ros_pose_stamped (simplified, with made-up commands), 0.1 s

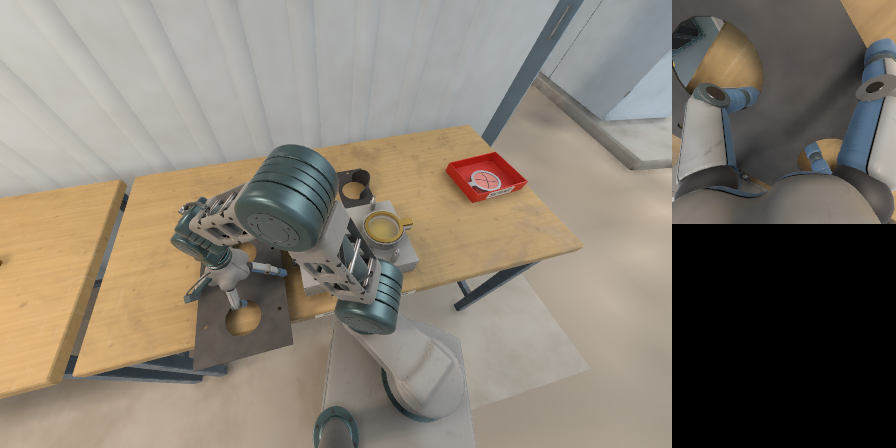R 222 469 27, 0 0 -100, 93 37 0, 89, tips 0 -54 157, 119 0 142, 0 54 157, -118 0 143. Base. Head 7 55. Camera 11 173 685, 56 7 -82, 13 -99 0
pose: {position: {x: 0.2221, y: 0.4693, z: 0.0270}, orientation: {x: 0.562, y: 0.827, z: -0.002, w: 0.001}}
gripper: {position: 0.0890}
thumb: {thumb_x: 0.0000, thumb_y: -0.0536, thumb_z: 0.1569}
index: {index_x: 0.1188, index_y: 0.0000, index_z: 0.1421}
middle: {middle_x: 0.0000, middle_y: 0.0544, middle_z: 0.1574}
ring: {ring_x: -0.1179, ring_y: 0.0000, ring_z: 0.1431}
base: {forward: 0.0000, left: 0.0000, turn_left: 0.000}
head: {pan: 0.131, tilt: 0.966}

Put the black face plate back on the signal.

pose: {position: {x: 0.2221, y: 0.4696, z: 0.0538}, orientation: {x: 0.562, y: 0.827, z: -0.002, w: 0.001}}
gripper: {position: 0.0742}
thumb: {thumb_x: 0.0000, thumb_y: -0.0282, thumb_z: 0.1510}
index: {index_x: 0.1121, index_y: 0.0000, index_z: 0.1470}
middle: {middle_x: 0.0000, middle_y: 0.0154, middle_z: 0.1454}
ring: {ring_x: -0.1125, ring_y: 0.0000, ring_z: 0.1471}
head: {pan: 0.129, tilt: 0.965}
